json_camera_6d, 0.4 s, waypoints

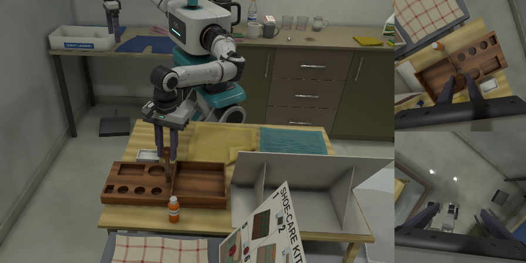R -402 -465 1649, -2 83 56, -42 -52 75, 128. L -95 71 1065, -2 83 56, -93 -23 29, 33. Base. Camera 809, 2 -83 -56
{"right": {"position": [-0.402, -0.465, 1.649], "rotation": [-0.907, 0.224, -0.355, -0.420, -0.516, 0.747], "gripper": 0.128}, "left": {"position": [-0.095, 0.071, 1.065], "rotation": [-0.371, 0.517, -0.771, -0.928, -0.227, 0.294], "gripper": 0.033}, "base": [0.000, 0.000, 0.000]}

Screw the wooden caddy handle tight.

{"right": {"position": [-0.402, -0.465, 1.649], "rotation": [-0.907, 0.225, -0.355, -0.420, -0.516, 0.747], "gripper": 0.128}, "left": {"position": [-0.095, 0.072, 1.066], "rotation": [-0.938, 0.177, -0.297, -0.345, -0.536, 0.770], "gripper": 0.030}, "base": [0.000, 0.000, 0.000]}
